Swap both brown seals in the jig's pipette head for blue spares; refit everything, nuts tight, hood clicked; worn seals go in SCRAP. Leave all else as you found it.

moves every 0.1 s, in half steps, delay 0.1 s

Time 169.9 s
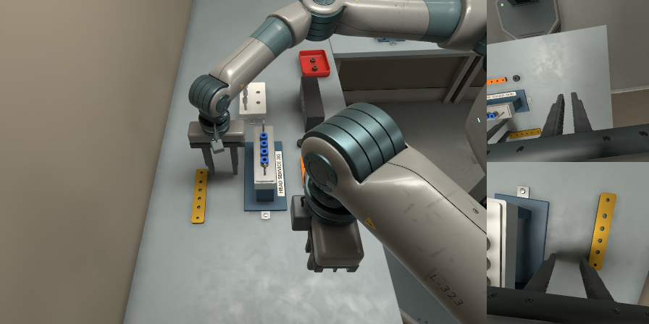C552 R477674378500600500400500501052e540596435 L522622297500600501499501400016e579567234

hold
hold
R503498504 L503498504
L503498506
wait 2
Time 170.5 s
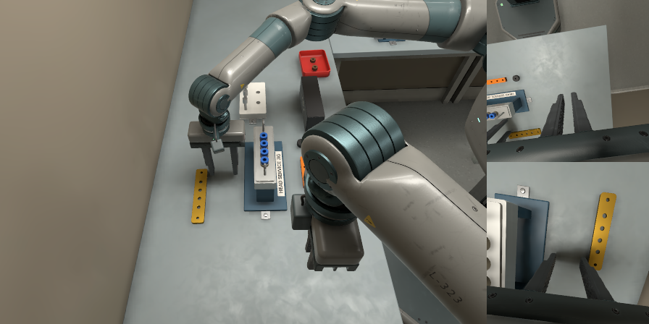C552 R478674378500600500400500501052e540596435 L522622297500600501499501400016e578567234

hold
hold
R486498483
R468498467500498500500
R456498451
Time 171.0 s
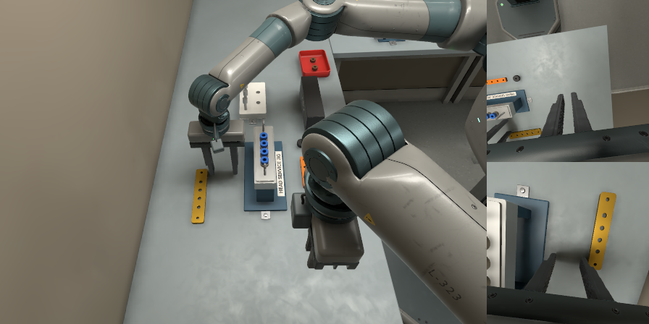C552 R477674378500600500400500501052e540596434 L522622297500600500499500400016e578567234

R454498450
R457498454499498502500
R460500460 L504496502
R468498467501498503500
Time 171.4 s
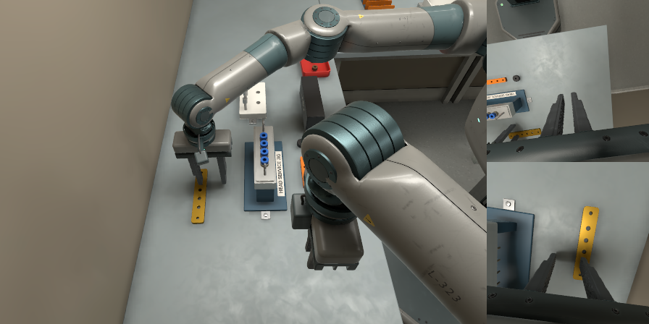C552 R468674368501600500400501500052e540602412 L522622297500600501499501400016e578567234

R483498477e533540356
Re526528402
hold
R505498503
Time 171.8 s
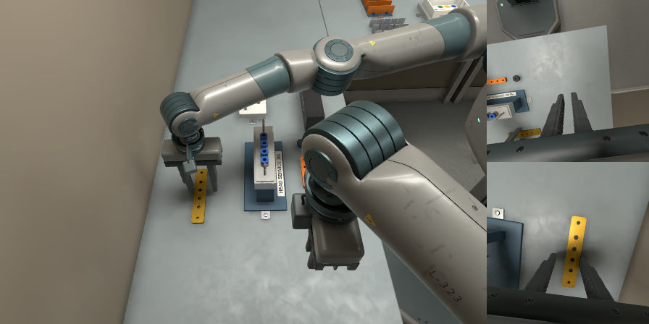C552 R464674364501600500400501499052e544606395 L522622297500600501499501400016e578567234

R507498504
hold
hold
hold
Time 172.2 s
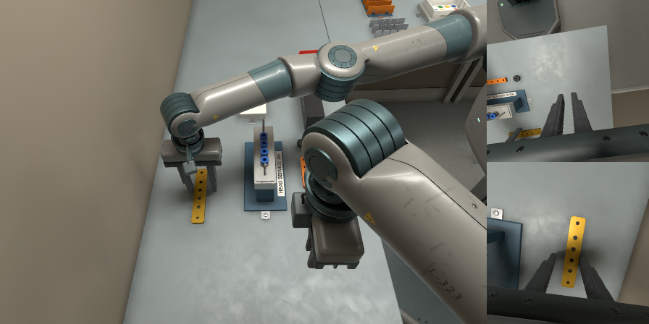C552 R464674364500600501400500499052e545606393 L522622297500600500499500400016e578567234

hold
hold
hold
R509498505498500499514
hold
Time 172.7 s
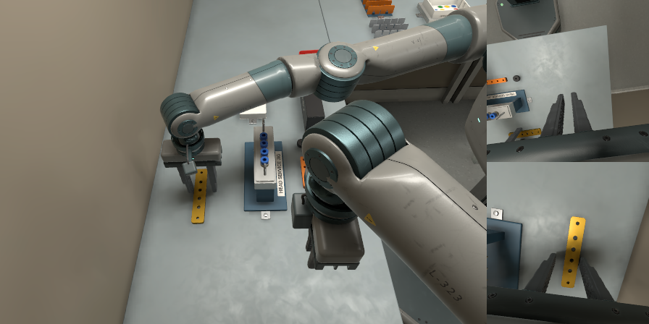C552 R464674364500600501400500499054e545606393 L522622297500600501499501400016e578567234

hold
hold
R508502502
R510514503e492506523
R512526502499498502500
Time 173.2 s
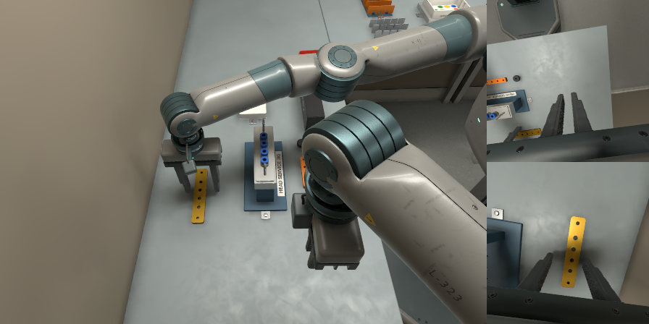C552 R464674364500600500400500499066e545606393 L522622297500600501499501400016e578567234

R511522504
R511512506
hold
hold
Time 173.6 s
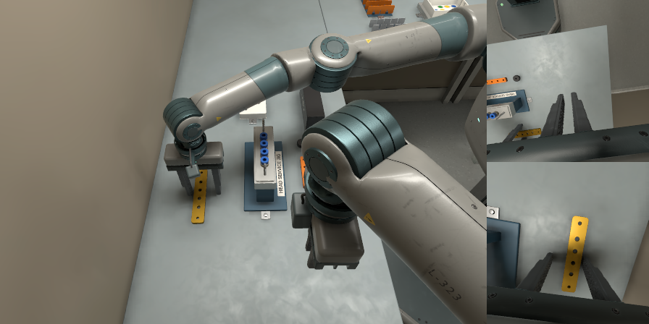C552 R465678364500600500400500498066e542606401 L522622297500600500499500400016e578567234

hold
hold
hold
R505498503500500500460
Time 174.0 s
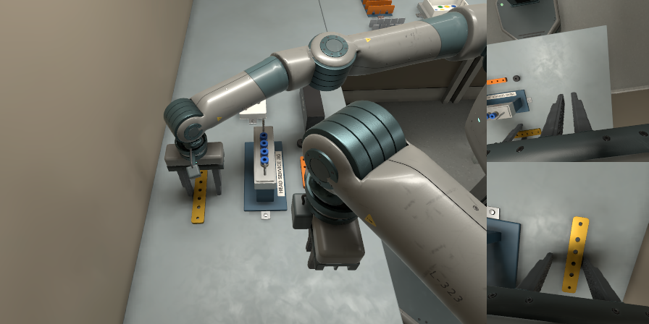C552 R465678364500600500400500498066e542606402 L522622297500600501499501400016e578567234

R505498503500500500460
R508498502500500500460
R508498502500500500490
R507498504500500500490
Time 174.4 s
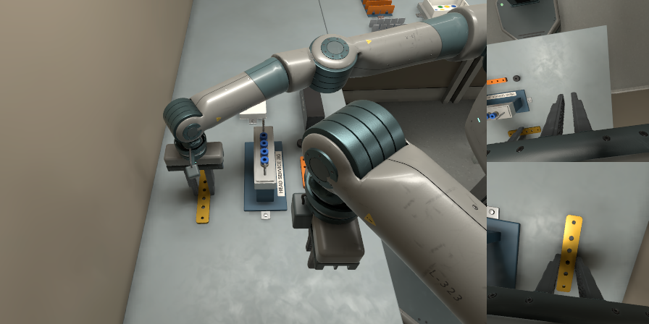C552 R465678364500600500400500498032e543606401 L522622297500600501499501400016e578567234

R507498504500500500490
hold
hold
hold
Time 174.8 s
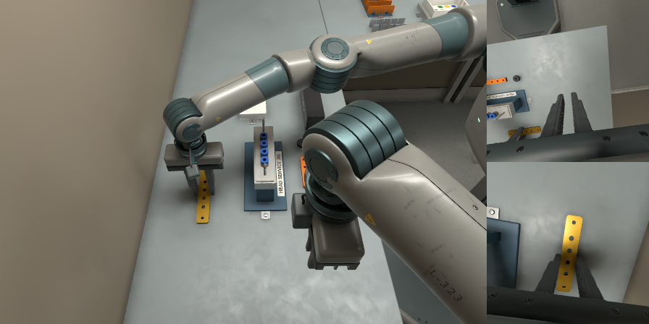C552 R465678364500600500400500498032e543606400 L522622297500600501499501400016e578567234

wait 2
R507494504
R513470505
R519440508
R531402515
R540376522498502499500
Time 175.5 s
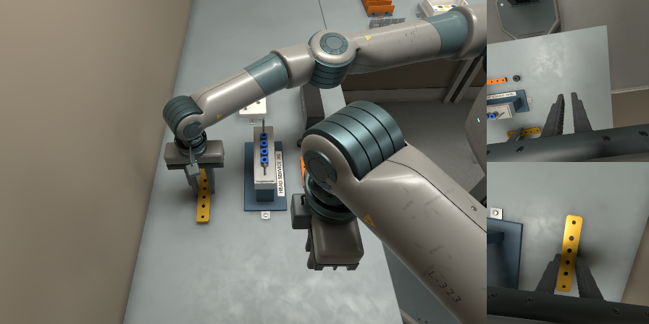C552 R465675364500600500400500498032e542603404 L522622297500600501499501400016e578567234

R547362523
R550356525
R556360526
R568370530500502500500e516410570
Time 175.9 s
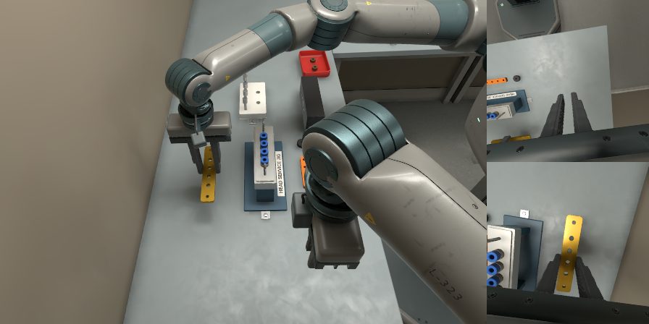C552 R472654368500600500400500499032e541588419 L522622297500600501499501400016e578567234

R589400537e521420596
R612432545e524434615
R630464550499502497500e526452624
R636486551
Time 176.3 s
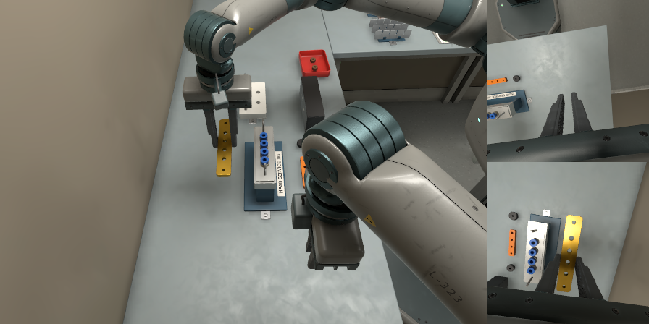C552 R484637373498600500400498500032e545574435 L522622297500600501499501400016e578567234

R614518542
R582544529
R546546516
hold
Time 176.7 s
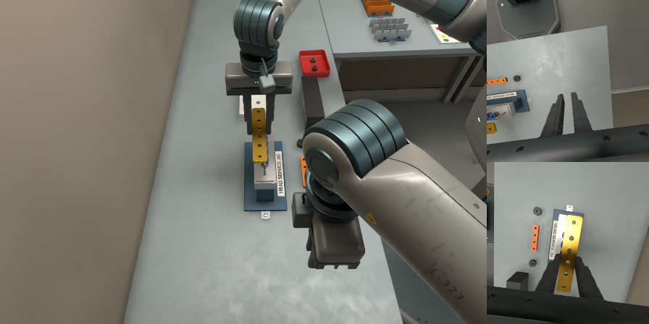C552 R504639380499600500400499500032e549571454 L522622297500600501499501400016e578567234

R508510502
hold
hold
hold
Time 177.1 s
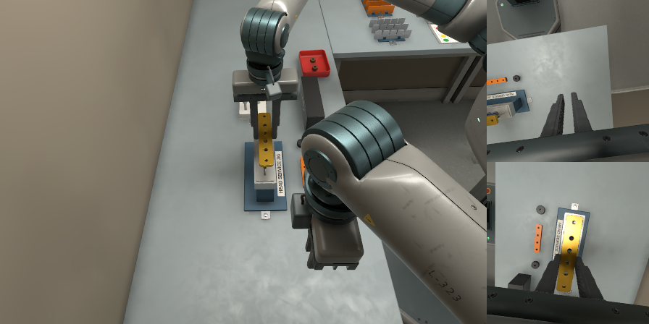C552 R506642380500600500400500500032e549572454 L522622297500600501499501400016e578567234

R501500503
R501502503
R502506501
R504510502
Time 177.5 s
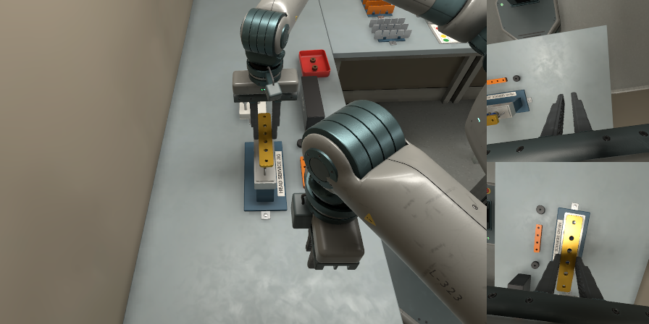C552 R506642380500600500400500500032e549572454 L522622297500600501499501400016e578567234

R504516502
R504522502
R504534502
R504542502
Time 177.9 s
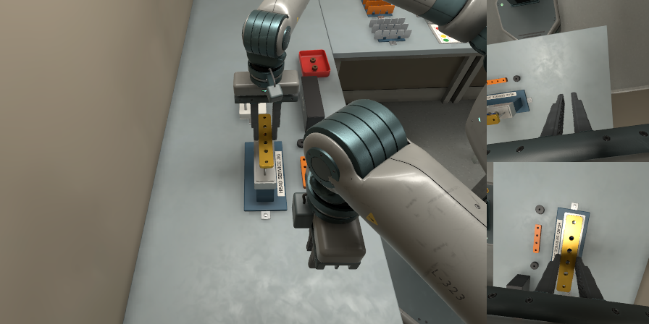C552 R506643380499600500400499500032e548572454 L522621297500600501499501400016e578567234

R503544504
hold
hold
hold
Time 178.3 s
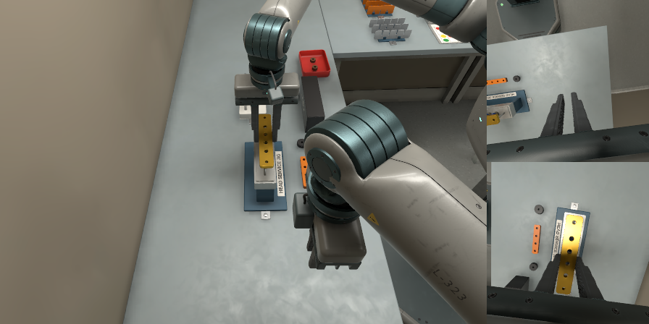C552 R506644380499600499400499500032e548574455 L522622297500600501499501400016e578567234

hold
R501506503
R501484503
R501480503
hold
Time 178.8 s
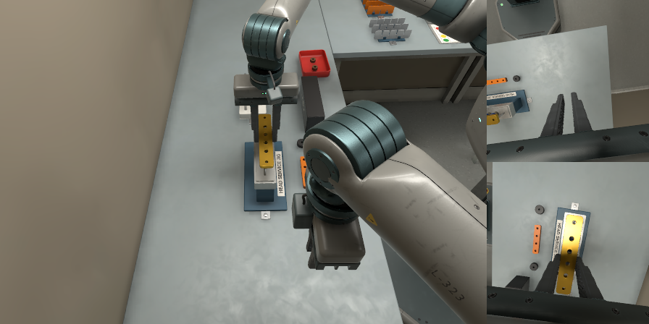C552 R506644380500600499400500500032e548574455 L522622297500600501499501400016e578567234

hold
R506494501
R504500502
R502504501
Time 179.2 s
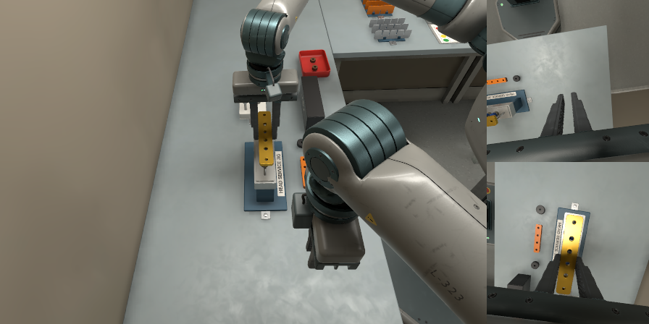C552 R506642380500600500400500500032e548573454 L522621297500600501499501400016e578567234

R501506503
hold
R504502502
hold
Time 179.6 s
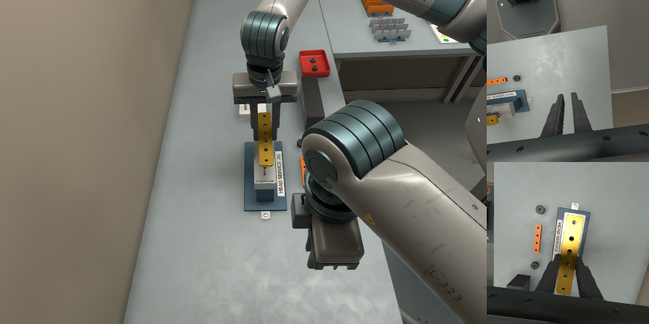C552 R506643380500600500400500500032e548573454 L522622297500600501499501400016e578567234

hold
hold
R501508503
R501518503
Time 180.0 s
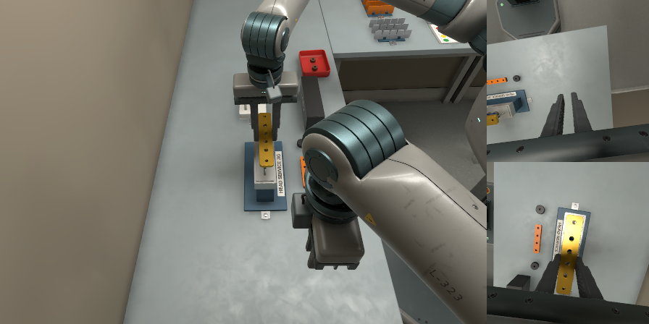C552 R506644380500600500400500500032e548573454 L522622297500600501499501400016e578567234

R501526503e495512497
R502528501
R504530502
hold
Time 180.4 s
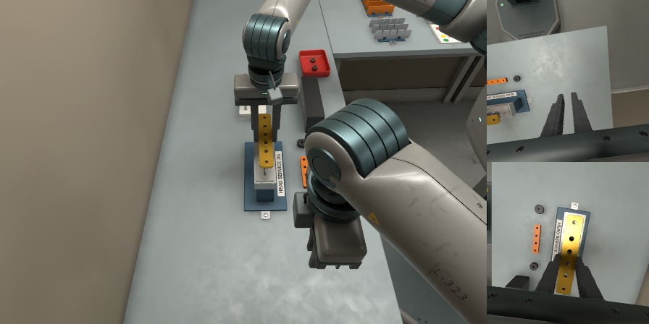C552 R506645380499600500400499500032e548573455 L523621297500600501499501400016e578567234

hold
hold
hold
R504512502
R502494501
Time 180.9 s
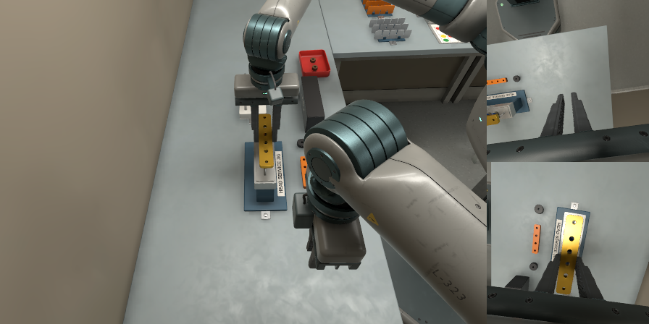C552 R506645380499600500400499500032e548573455 L522622297500600501499501400016e578567234

R499490502
R497488501
R500488500
hold
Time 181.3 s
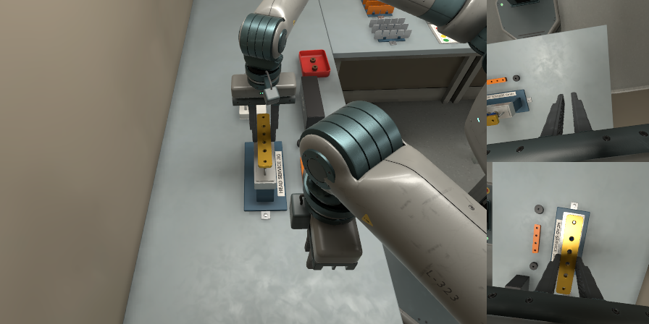C552 R505644380500600500400500500032e548573454 L522622297500600500499500400016e578567234

hold
hold
hold
hold
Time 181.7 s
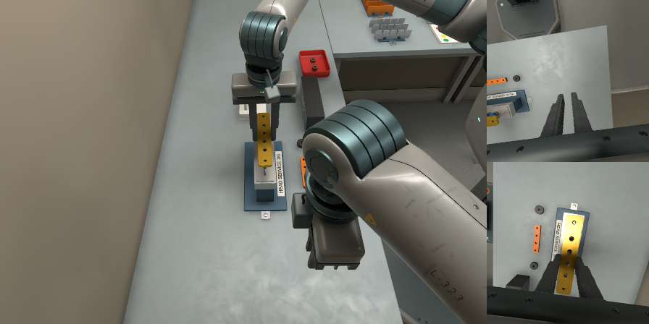C552 R505643380500600500400500500032e548573454 L522622297500600501499501400016e578567234

R502500501500502500500
R502504501
R502506501
R502510501
R502516501
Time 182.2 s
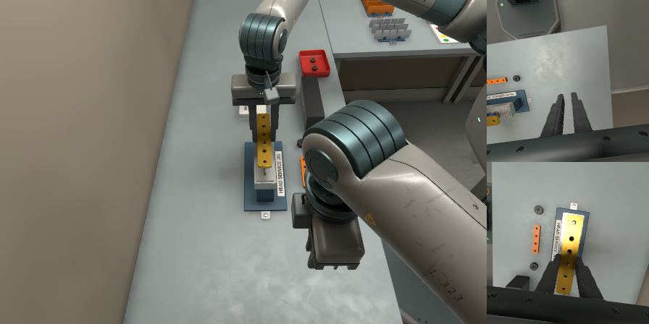C552 R505644380500600500400500501032e548573454 L522622297500600501499501400016e578567234

R502522501
R502528501
R502528501
R504520502
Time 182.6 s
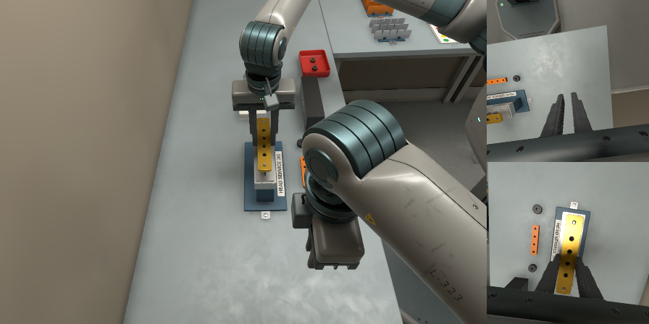C552 R505648380500600500400500501032e547575454 L522622297500600501499501400016e578567234

hold
hold
hold
hold
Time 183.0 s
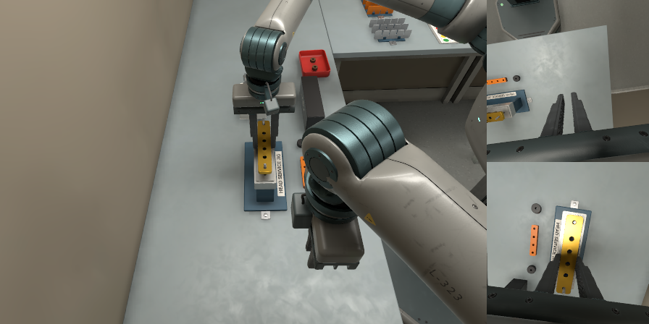C552 R505650380500600500400500501032e547576454 L522622297500600501499501400016e578567234

hold
R502500501500500500521
hold
hold
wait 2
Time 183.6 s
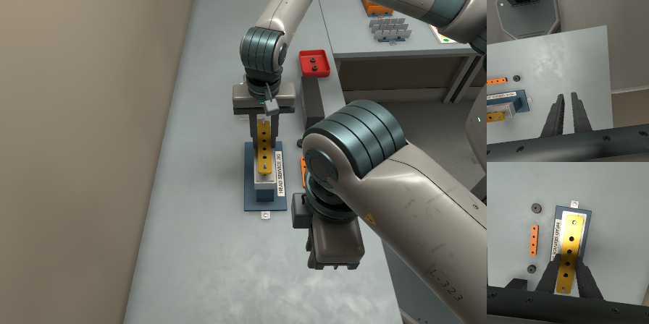C552 R505650380500600501400500501032e547576453 L522622297500600501499501400016e578567234

hold
hold
hold
R501496503
R501492503
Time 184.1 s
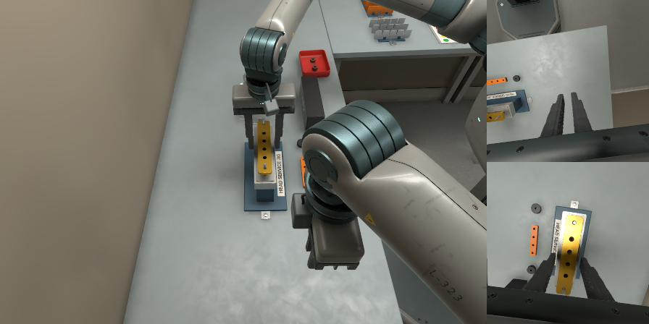C552 R505650380500600500400500501053e547576454 L522622297500600501499501400016e578567234

R501472503499496502500
R504442502499488502500
R519426515500462500500
R545430534500424500500e521476541
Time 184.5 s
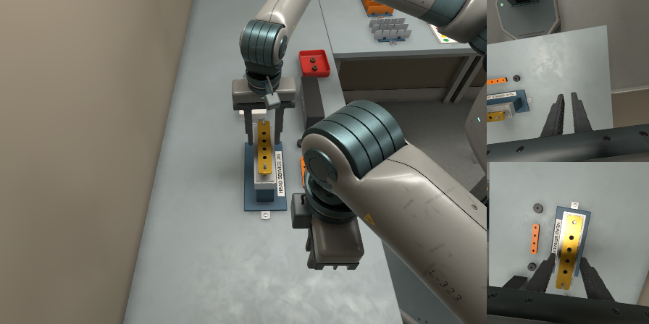C552 R505645380500600500400500497053e547575454 L522622297500600501499501400016e578567234

R573456558500390500500e527490572
R591486575500370500500e531510594
R596516579501362498500e529530598
R591540575501358498500e524550590
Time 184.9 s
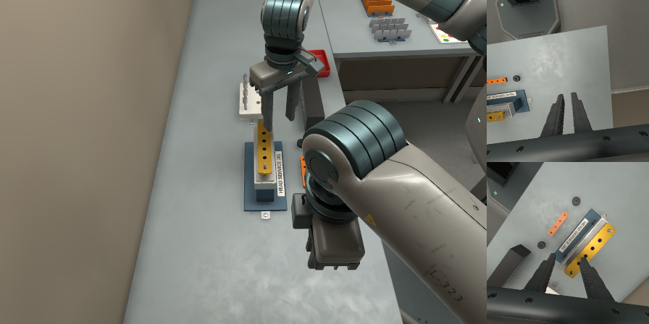C552 R516639389499600500419499441053e552572464 L522622297500600501499501400016e578567234

R581562565502356496500e517564578
R568580555502356496500e512572566
R554596543501356498500e506582551
R540612531501358498500e500588537
